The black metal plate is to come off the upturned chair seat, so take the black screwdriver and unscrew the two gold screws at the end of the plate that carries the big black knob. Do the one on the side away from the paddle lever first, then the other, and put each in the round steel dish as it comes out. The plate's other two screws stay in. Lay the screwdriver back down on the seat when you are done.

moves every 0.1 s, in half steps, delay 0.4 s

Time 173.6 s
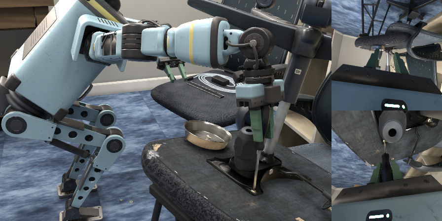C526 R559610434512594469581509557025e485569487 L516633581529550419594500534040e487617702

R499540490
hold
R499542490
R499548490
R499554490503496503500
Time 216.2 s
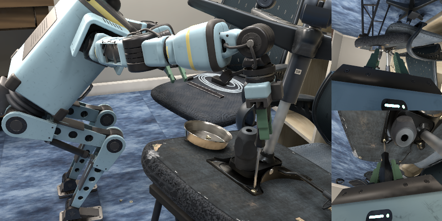C526 R560608434516596475559511580025e488574487 L516634581529551419594500534040e487618702

R503508503501436507500
R507506507500402511500
R507508510500394514500
R506508511498394516500
R504508516497392517500
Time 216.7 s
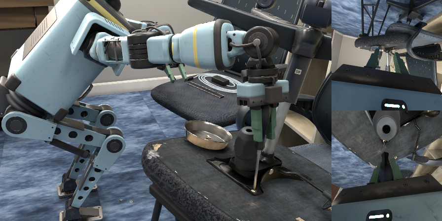C526 R559609433509595470588507547025e489574488 L516634581529551419594500534040e487618702

R501508518496392518500
R500510520494392520500
R500510520494398523500
R501502513496436516500
R501494504499484504500
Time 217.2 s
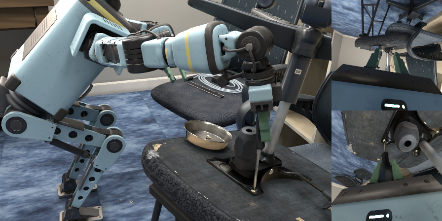C526 R561610437520597485503515599025e488575487 L516634581529551419594500534040e487618702

R500488492501534493500
R500488486504574484500
R499494482506596480500
R497496480504600482500
R499496482504602484500
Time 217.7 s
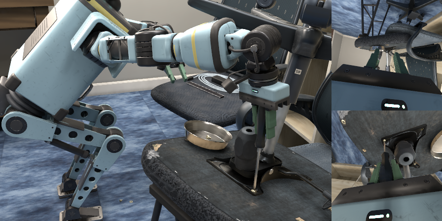C526 R561610440515599492448514584025e494573491 L516634581529551419594500534040e487618702

R497496486503604486500
R493498487500606486500
R492498489500606486500
R492502491500590489500
R494510494500550494500
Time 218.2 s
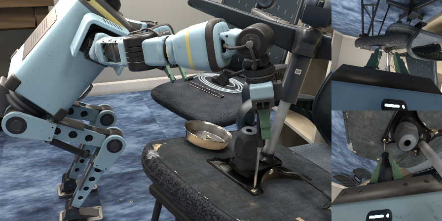C526 R561608435518596479540512591025e488574487 L516634581529551419594500534040e487618702

R499514499500498500500
R504510504501442507500
R507508507500404511500
R507508510500392514500
R504508513500392514500
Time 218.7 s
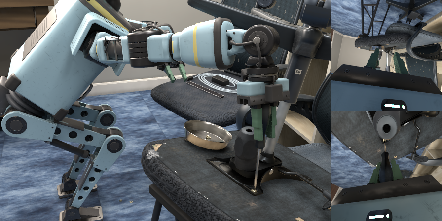C526 R559609433508595469590506543025e489574488 L516634581529551419594500534040e487618702

R503508514498394516500
R503510517496394518500
R501510518494394520500
R500510520494396523500
R500504514494430517500
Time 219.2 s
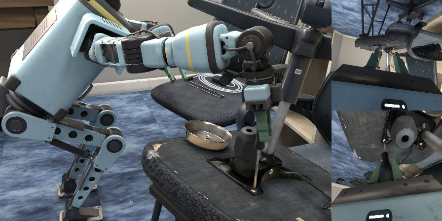C526 R560609436520596482524513596025e487575486 L516634581529551419594500534040e487618702

R501494507497478506500
R500488494501530493500
R499488484504572484500
R499494479506592480500
R500496480506600483500
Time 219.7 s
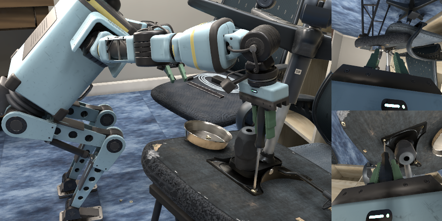C526 R561610440515599492449515584025e493573491 L516634581529551419594500534040e487618702

R497496483504602484500
R496496484503604486500
R494498486502604484500
R493498490499606487500
R493502493500594489500
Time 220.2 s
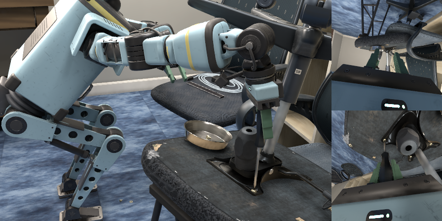C526 R561608436519597483519514597025e488574487 L516634581529551419594500534040e487618702

R494510494500554494500
R496516499500504500500
R503510503500448506500
R506508506500406511500
R507508510500392514500
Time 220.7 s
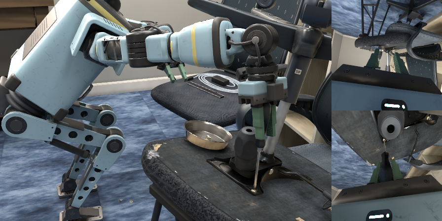C526 R559608433509595469589506545025e490573489 L516634581529551419594500534040e487618702

R506508511500394514500
R503508514498394516500
R503510517496394518500
R501510518494396520500
R500512520494396523500
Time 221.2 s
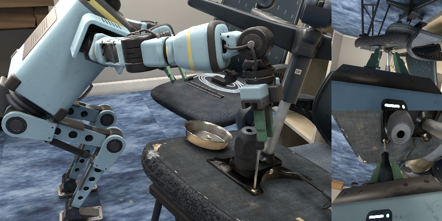C526 R560609435519596478545512589025e486575486 L516634581529551419594500534040e487618702

R500506514494426517500
R500496506497472508500
R500490494501524496500
R500488486503568486500
R499492482504592482500
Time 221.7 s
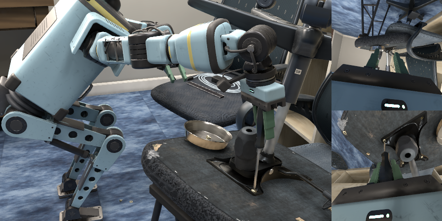C526 R561610440517598491459515590025e491574490 L516634581529551419594500534040e487618702

R499496482507598482500
R499496482506600483500
R496496484503602486500
R493498487502604487500
R492498489499606487500
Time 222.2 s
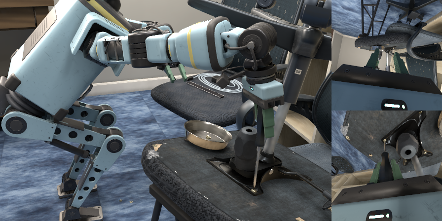C526 R561608437519597486498515599025e488574487 L516634581529551419594500534040e487618702

R492500491500596489500
R494508494499558493500
R497516497500510500500
R503512503501452504500
R504508507500410511500
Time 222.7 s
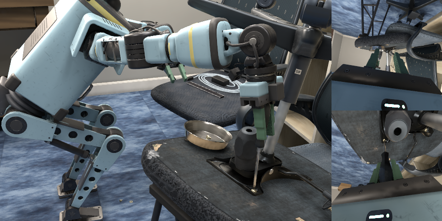C526 R559608434513595472576509564025e488573488 L516634581529551419594500534040e487618702

R507508510500394514500
R506508511501394516500
R503510514498394516500
R501510518497394517500
R501510518496396521500
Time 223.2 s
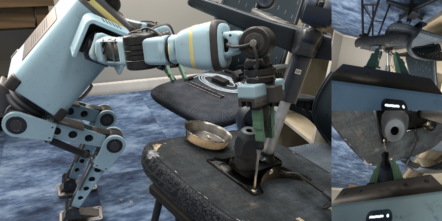C526 R560609434515595473570509570025e486574486 L516634581529551419594500534040e487618702

R500512520493396524500
R498512516494420520500
R497510506497460511500
R497508500499488504500
hold
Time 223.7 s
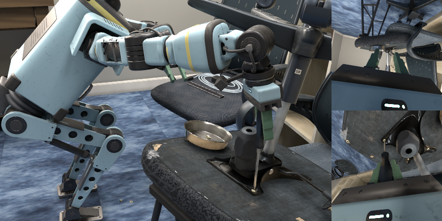C526 R561610439518598490470515594025e491573490 L516634581529551419594500534040e487618702

hold
hold
R500498497500504500500
R500490494501516496500
R500488489503548489500
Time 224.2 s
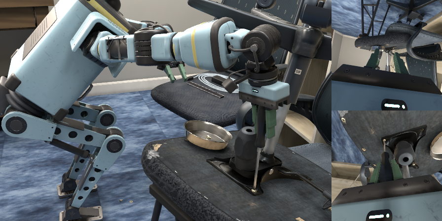C526 R561610441515599492445515582025e493573491 L516634581529550419594500534040e487618702

R499490484506580483500
R499494482506596480500
R499496482504600482500
R497496483504600484500
R494498486503602486500
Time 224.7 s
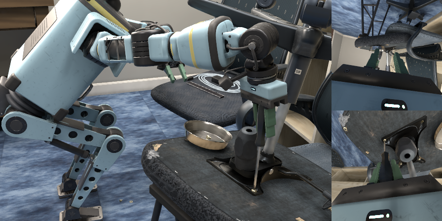C526 R561608438519598489478515596025e490573489 L516634581529551419594500534040e487618702

R493498487502604487500
R490498490500606489500
R493502493499582490500
R496512496499540496500
R499516499501486501500
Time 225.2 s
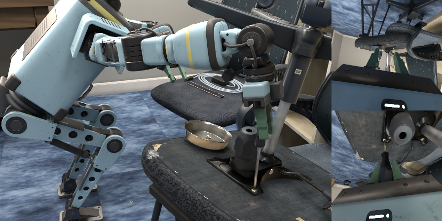C526 R560608434515595473568510573025e487574487 L516634581529551419594500534040e487618702

R504508504501432507500
R506508509500402511500
R507508510500396514500
R506508511498396516500
R504508516497394517500
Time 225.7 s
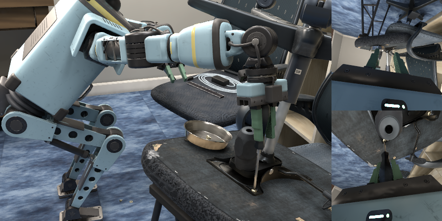C526 R559609433512595470583507555025e488573487 L516634581529550419594500534040e487618702

R501510518496394518500
R501510518494396520500
R500510517493402521500
R500502511494440514500
R501494501499488504500
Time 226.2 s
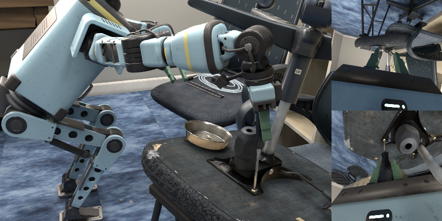C526 R561609438521597487491515598025e487575487 L516634581529551419594500534040e487618702

R500488492501540493500
R500488483504580484500
R499492479506598480500
R499496482506604480500
R496498484503604483500
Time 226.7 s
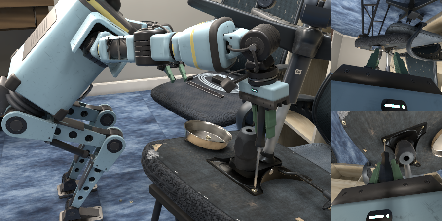C526 R561609439517598491460516591025e492573490 L516634581529551419594500534040e487618702

R494498486503604486500
R493498487502604487500
R492498491500604489500
R492504494500578492500
R496512496499536496500
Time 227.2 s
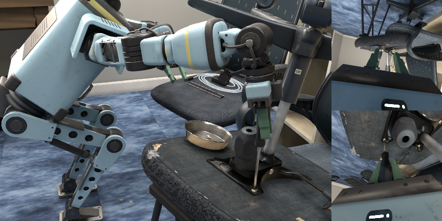C526 R560608435519596477545512589025e486574486 L516634581529551419594500534040e487618702

R500514500501480501500
R504508504500428508500
R506508509500400514500
R507508510500394514500
R504508513498396516500
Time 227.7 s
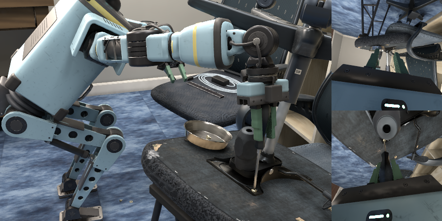C526 R559609433509594468589507546025e489573488 L516634581529551419594500534040e487618702

R503508514497396517500
R500510517496396518500
R500510520493396521500
R500510517493404521500
R501502510497444514500
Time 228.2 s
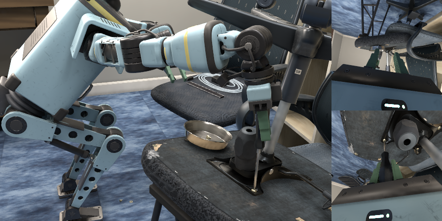C526 R561609436521596482519514597025e486575486 L516634581529551419594500534040e487618702

R501492501499494504500
R500488492502544490500
R499488484504582482500
R497494480506600480500
R497496480506604483500
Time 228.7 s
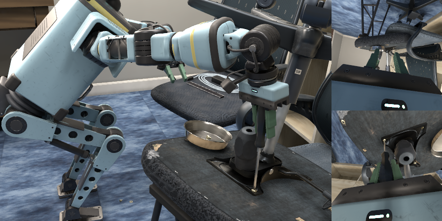C526 R561609440516598492451515586025e493573491 L516634581529551419594500534040e487618702

R497496483504602484500
R494498486502602487500
R492498489502602487500
R490500490500604489500
R493504493500574492500
